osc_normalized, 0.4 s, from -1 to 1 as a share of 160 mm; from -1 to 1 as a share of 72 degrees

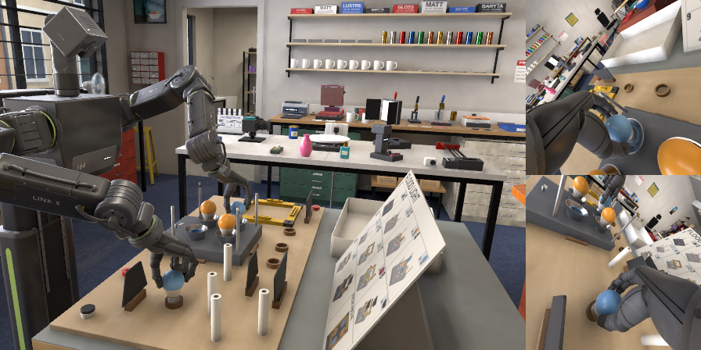R 522 -319 69, 0 0 -100, 64 77 0, 38, tips 13 14 105, 21 64 105, 5 65 105, -8 36 47, -18 35 43. L 551 8 112, 0 1 -100, -55 -83 -1, 45, tips 13 -10 104, 19 -68 105, 5 -68 106, -8 -34 55, -18 -33 50. Base. Camera 860 -964 476, -23 94 -26, 97 25 3

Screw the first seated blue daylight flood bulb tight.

[0.000, 0.000, 0.000, 0.000, 0.000, 0.000, 0.43, 0.000, 0.000, 0.000, 0.000, 0.000, 0.000, 0.000, 0.000, 0.000, 0.000, 0.000, 0.000, 0.000, 0.000, 0.000, 0.007, 0.002, 0.000, 0.001, 0.001, -0.065, 0.37, 0.000, -0.027, -0.002, 0.000, 0.015, 0.000, 0.000, 0.012, 0.000, 0.000, 0.000, 0.000, 0.000, 0.000, 0.000, 0.000, 0.000, 0.000]
